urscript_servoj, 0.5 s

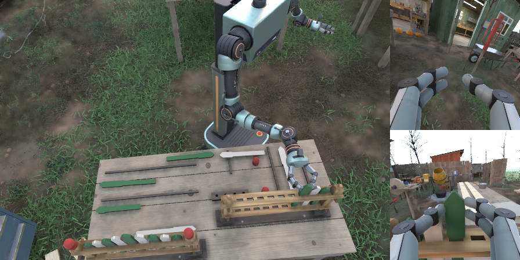R joints 10 15 96 -61 -48 159, 634 -481 316, 72 -70 0, -70 -72 0, 30, tips 0 -24 145, 12 23 146, -12 23 146. L joints -58 60 59 -120 -59 -52, 226 742 138, 94 28 -19, 32 -91 24, 24, tips 0 21 146, 12 -20 147, -12 -20 146. Torso joints 752. Base. Camera 623 -1018 1323, -42 38 -82, 75 66 -8
servoj([0.1735, 0.2557, 1.6669, -1.0579, -0.8314, 2.7784]) # right
rq_move(195) # right
set_thumb([0.000, -0.024, 0.145]) # right
set_index([0.012, 0.023, 0.146]) # right
set_middle([-0.012, 0.023, 0.146]) # right
servoj([-1.0106, 1.0405, 1.0370, -2.0933, -1.0346, -0.9009]) # left
rq_move(207) # left
set_thumb([0.000, 0.021, 0.146]) # left
set_index([0.012, -0.020, 0.147]) # left
set_middle([-0.012, -0.020, 0.146]) # left
set_torso([0.752])
set_base([0.000, 0.000, 0.0000])

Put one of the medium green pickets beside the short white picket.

servoj([0.1710, 0.2531, 1.6728, -1.0584, -0.8334, 2.7749]) # right
rq_move(185) # right
set_thumb([0.000, -0.026, 0.145]) # right
set_index([0.012, 0.026, 0.146]) # right
set_middle([-0.012, 0.026, 0.146]) # right
rq_move(205) # left
set_base([0.000, 0.000, 0.0001])
